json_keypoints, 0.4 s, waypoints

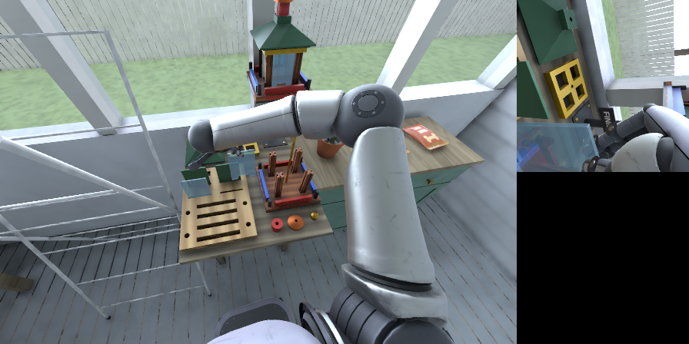R 545 -79 1019, -3 -50 -87, 100 -7 1, 0, tips 12 33 104, 21 43 106, 5 45 105, -8 34 49. Base. Head -15 51. Camera 125 -21 1441, 61 -17 -78, -27 -96 0
{"arm": {"points": [548.0, -19.7, 1122.7, 534.8, -78.4, 1018.5, 554.8, -79.8, 1018.6], "thumb": [11.9, 33.0, 104.2], "index": [20.8, 43.3, 105.8], "middle": [5.3, 44.7, 105.2], "ring": [-8.3, 33.9, 48.7]}, "base": [0.0, 0.0, 0.000], "head": [-0.269, 0.890]}

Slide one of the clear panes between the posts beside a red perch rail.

{"arm": {"points": [558.9, -104.9, 1187.2, 544.1, -163.7, 1083.2, 564.0, -165.2, 1083.2], "thumb": [18.9, 71.4, 79.5], "index": [13.2, 21.8, 94.0], "middle": [3.0, 27.2, 93.8], "ring": [-8.3, 34.7, 47.4]}, "base": [-0.4, 0.4, 0.000]}
